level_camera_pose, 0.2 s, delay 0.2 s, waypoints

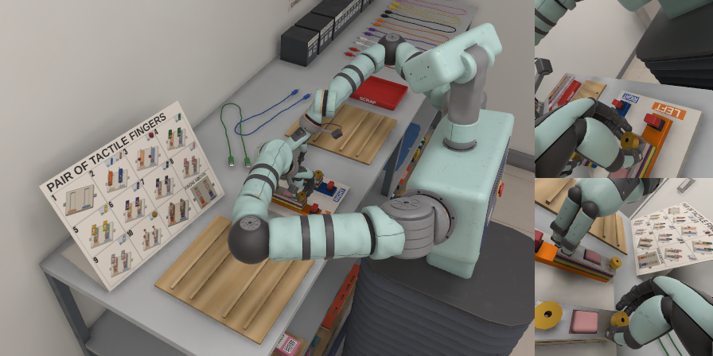R 87 929 1071, 1 100 1, -91 2 -41, 24, tips 12 22 105, 18 59 106, 3 58 104. L 105 928 941, -1 100 -2, -77 -2 -63, 23, tips 13 -21 104, 18 -58 105, 3 -56 106. Base. Camera 1847, 1 68 74, 100 -1 0
R522732518501600501409502459024t500500500i500500500m500500500 L526732485499600498423498437023t500500500i500500500m500500500 B500500500

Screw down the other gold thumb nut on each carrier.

R521732518501600501435501424026t500499500m500500501 L526732485500600499458499409024t500501500i500501500m500499500
